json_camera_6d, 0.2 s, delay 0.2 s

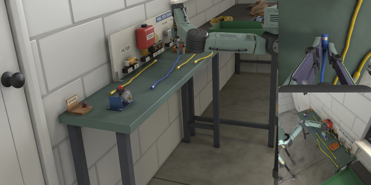R 241 -238 2046, 13 85 50, 96 2 -28, 12. Base. Camera 1361, -9 -93 -35
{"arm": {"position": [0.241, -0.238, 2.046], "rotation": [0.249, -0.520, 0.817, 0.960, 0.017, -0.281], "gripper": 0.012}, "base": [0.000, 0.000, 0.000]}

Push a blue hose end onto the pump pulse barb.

{"arm": {"position": [0.237, -0.268, 2.032], "rotation": [0.249, -0.519, 0.818, 0.960, 0.018, -0.281], "gripper": 0.000}, "base": [0.000, 0.000, 0.000]}
